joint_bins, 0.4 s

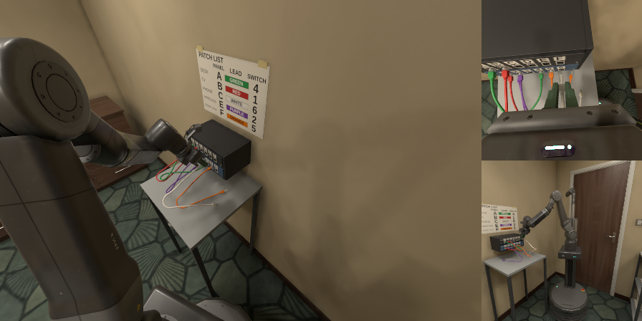R joints 59 32 97 -41 39 -97, 214 -523 215, -20 -47 -86, -93 38 1, 12. Torso joints 520. Base. Head -67 42. Camera -138 -79 718, 29 -69 -67, -92 -38 0

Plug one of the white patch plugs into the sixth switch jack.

132 156 143 56 109 216 0 128 128 128 128 128 128
